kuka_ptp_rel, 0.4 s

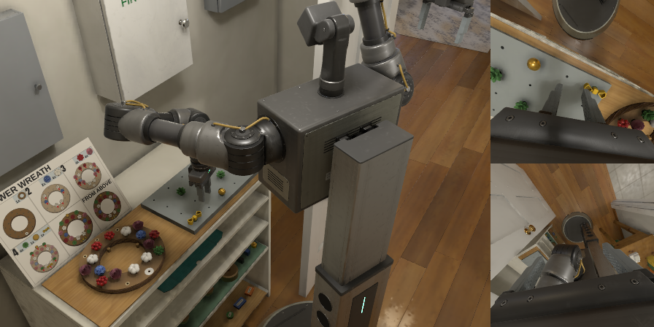R joints 157 -14 33 120 76 93 -163, 30 -372 1486, 2 11 -99, -100 -7 -3, 110. L joints 89 34 -115 129 -71 -16 37, 377 232 943, 0 1 -100, -57 83 1, 37. Torso joints 842. Base. Camera -735 764 2031, 67 -42 -62, -55 -83 -3

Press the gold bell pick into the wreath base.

R: PTP_REL {A1 -0.18, A2 -0.08, A3 -0.17, A4 0.13, A5 0.01, A6 0.03, A7 -0.11}
L: PTP_REL {A1 -2.21, A2 -10.76, A3 1.81, A4 -10.11, A5 0.40, A6 2.18, A7 -7.11}
